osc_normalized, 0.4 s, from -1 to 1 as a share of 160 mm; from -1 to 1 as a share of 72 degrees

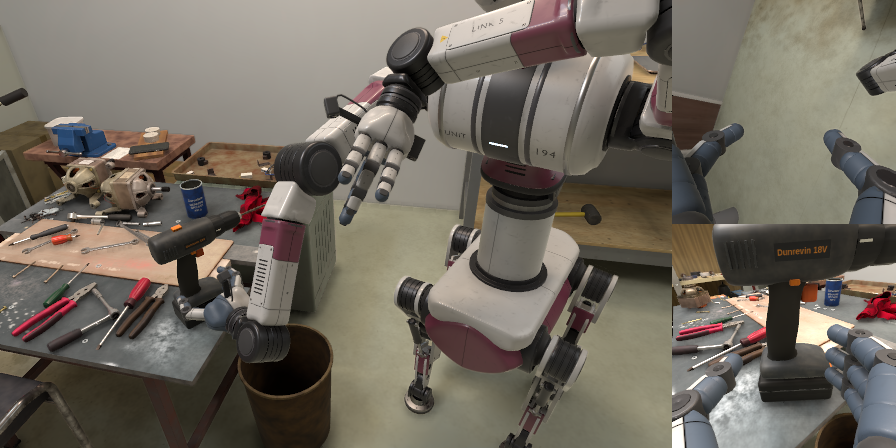R 658 -437 701, -19 -98 -12, -98 19 1, 79, tips 0 -50 145, 23 48 147, 0 48 147, -23 48 147. L 634 -62 1012, 75 2 -66, -54 -55 -64, 77, tips 0 48 145, 23 -102 129, 0 -46 146, -23 -102 129. Camera 1054 256 1319, -65 -54 -53, -62 79 -4

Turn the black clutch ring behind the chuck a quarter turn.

[0.006, 0.038, 0.001, 0.000, 0.000, 0.000, -0.27, 0.000, 0.000, 0.000, 0.000, 0.000, 0.000, 0.000, 0.000, 0.000, 0.000, 0.000, 0.000, 0.000, 0.000, 0.000, 0.000, 0.000, 0.000, -0.22, 0.000, 0.000, 0.000, 0.000, 0.000, 0.000, 0.000, 0.000, 0.000, 0.000, 0.000, 0.000]
